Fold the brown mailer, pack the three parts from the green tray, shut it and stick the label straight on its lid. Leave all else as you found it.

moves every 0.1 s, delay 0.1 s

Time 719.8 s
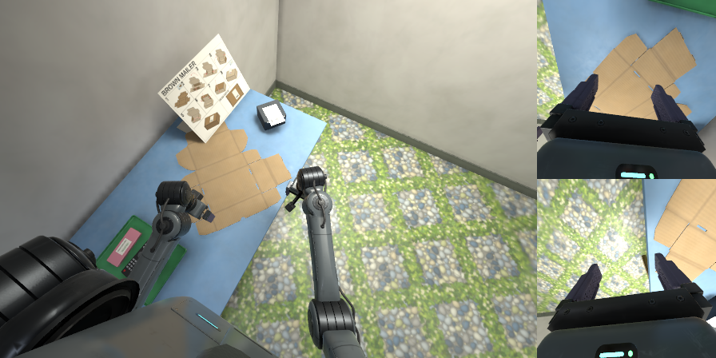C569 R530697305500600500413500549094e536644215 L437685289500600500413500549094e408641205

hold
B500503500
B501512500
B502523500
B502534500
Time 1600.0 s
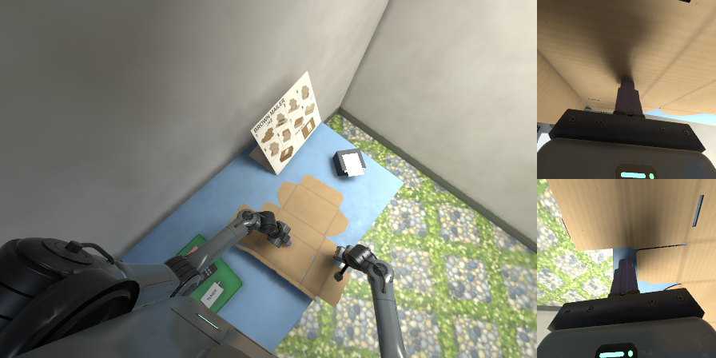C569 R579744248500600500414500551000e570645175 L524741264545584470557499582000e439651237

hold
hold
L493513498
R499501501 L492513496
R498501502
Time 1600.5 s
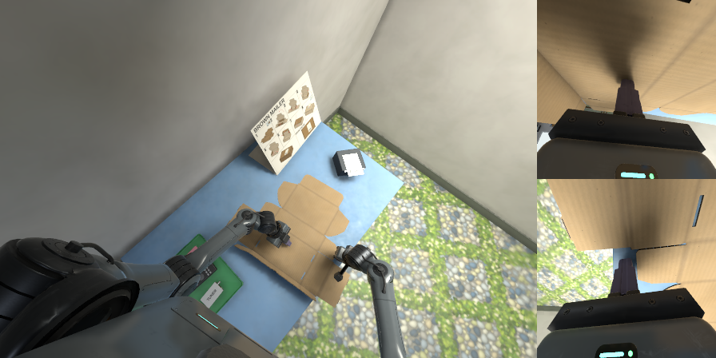C569 R579744248500600500414500551000e570645175 L524741264545584470557499582000e439651237

R496501504
R494501505 L493513496
R493501504 L494513495
R494501502 L495513495
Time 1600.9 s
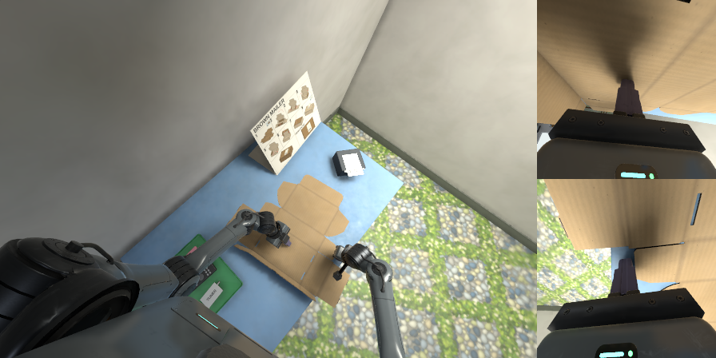C569 R575745253500600500413500550000e567646179 L520742267545584471556498583000e436652238

R494501501 L495513494
hold
hold
R495500501503500499500
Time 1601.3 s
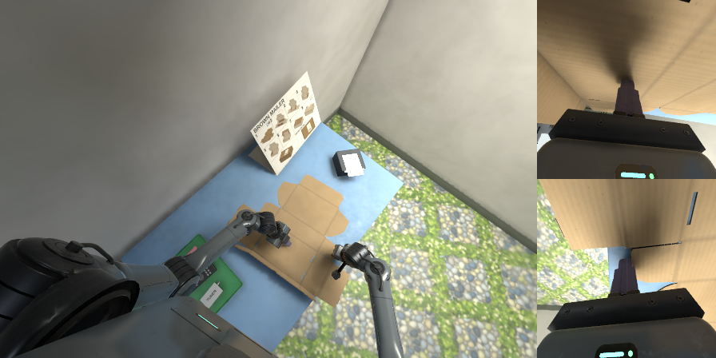C568 R575745253501600499414501551000e567646179 L520742267545585471556498583000e436652238

R496500500507499497500
R496499500509499497500
R496499501509500496500
R496499501510500495500
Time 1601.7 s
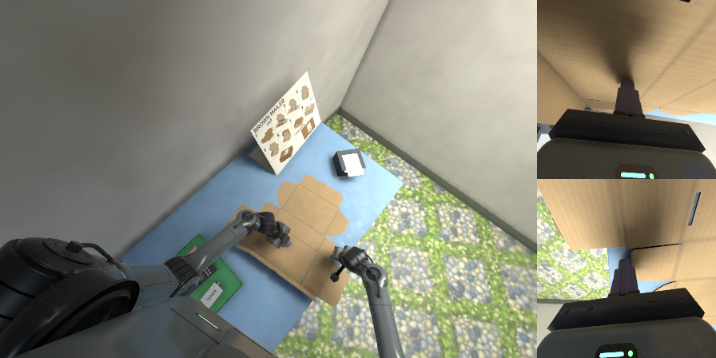C568 R575744253506600507414501550000e569645173 L520742267545585471556498583000e436652238

R496498501511500495500
R495498500508506497500
R494498500504511499500
R495497500502508500500
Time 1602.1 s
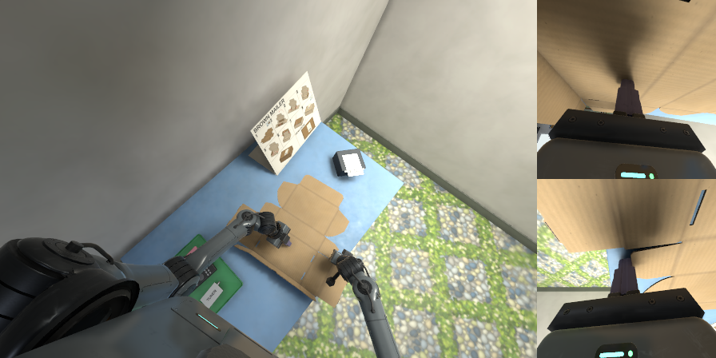C568 R575743253514597520416501554000e571643166 L520742267545585471556498583000e436652238

R495495500
R494492501
R494491501
R493489502
